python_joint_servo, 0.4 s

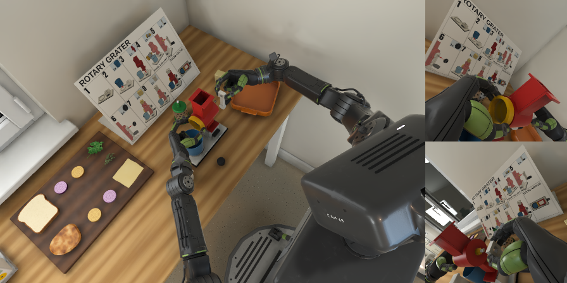R joints 20 43 -13 60 136 -64 -17, 523 -319 137, 2 99 -15, 100 -2 6, 20, tips 15 32 124, 23 68 125, 6 67 125, -10 43 56, -22 42 51. L joints 27 3 -42 78 60 -19 43, 528 -158 142, -1 -98 -19, -100 1 -1, 51, tips 15 -12 124, 24 -77 125, 6 -79 125, -10 -40 61, -21 -40 55. Torso joints 430. Base. Camera 132 189 1003, 32 -34 -88, -80 -59 -6
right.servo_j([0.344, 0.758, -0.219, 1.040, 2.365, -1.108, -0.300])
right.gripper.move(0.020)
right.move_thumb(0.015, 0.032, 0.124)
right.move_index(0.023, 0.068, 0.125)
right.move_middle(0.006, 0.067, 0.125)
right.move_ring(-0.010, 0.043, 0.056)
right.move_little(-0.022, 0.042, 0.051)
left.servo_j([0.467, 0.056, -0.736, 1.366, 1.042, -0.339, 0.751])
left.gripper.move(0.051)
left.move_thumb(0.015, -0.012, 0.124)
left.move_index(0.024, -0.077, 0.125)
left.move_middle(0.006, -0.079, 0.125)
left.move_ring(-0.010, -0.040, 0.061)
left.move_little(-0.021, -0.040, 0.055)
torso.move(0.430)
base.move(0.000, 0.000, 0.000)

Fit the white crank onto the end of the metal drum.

right.servo_j([0.318, 0.723, -0.197, 1.092, 2.358, -1.065, -0.343])
right.gripper.move(0.005)
right.move_thumb(0.016, 0.058, 0.113)
right.move_index(0.022, 0.056, 0.122)
right.move_middle(0.005, 0.053, 0.119)
right.move_little(-0.021, 0.041, 0.051)
left.servo_j([0.467, 0.056, -0.736, 1.365, 1.041, -0.339, 0.751])
left.gripper.move(0.036)
left.move_thumb(0.019, -0.056, 0.111)
left.move_index(0.021, -0.054, 0.119)
left.move_middle(0.006, -0.057, 0.118)
left.move_ring(-0.010, -0.041, 0.057)
left.move_little(-0.021, -0.041, 0.053)
